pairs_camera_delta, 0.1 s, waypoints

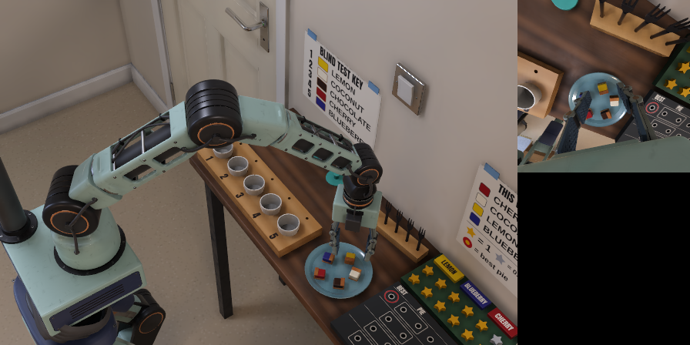R 212 174 1580, 3 67 74, 96 18 -20, 60. Base. Camera 2164, -2 -67 -74

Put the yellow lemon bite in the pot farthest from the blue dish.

position x=-2 y=+0 z=+3 rotation rx=+0.5 ry=+0.7 rz=+0.5 grip=-31 | base forward=+1 left=+0 turn_left=+0.0
